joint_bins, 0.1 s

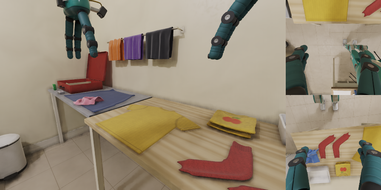R joints 101 17 -49 74 86 -114 -13, 434 69 1115, 0 0 -100, 0 100 0, 126, tips 0 -75 146, 12 74 147, -12 74 147. L joints -8 105 37 112 -68 104 -61, 302 438 1121, 0 0 -100, 0 -100 0, 126, tips 0 75 145, 12 -74 147, -12 -74 147. Torso joints 485. Base. Head 46 14. Camera 174 67 1092, 68 69 -25, 72 -70 0

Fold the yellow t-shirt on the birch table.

128 128 128 127 128 128 128 255 128 128 128 128 128 128 128 128 128 128 128 128 128 128 128 128 255 128 128 128 128 128 128 128 128 128 128 131 137 128 128 128
